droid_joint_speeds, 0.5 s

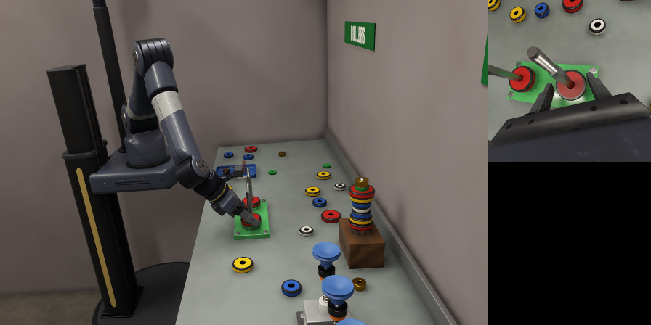R joints 60 58 82 57 50 56, 437 -367 44, 60 24 -76, 37 -93 0, 66. Torso joints 520. Base. Camera 487 -1329 580, -5 93 -36, 100 2 -9

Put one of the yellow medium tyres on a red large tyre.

[0.08, -0.05, 0.00, -0.06, 0.06, 0.02, 0.36, 0.000, 0.000, 0.000, 0.000]
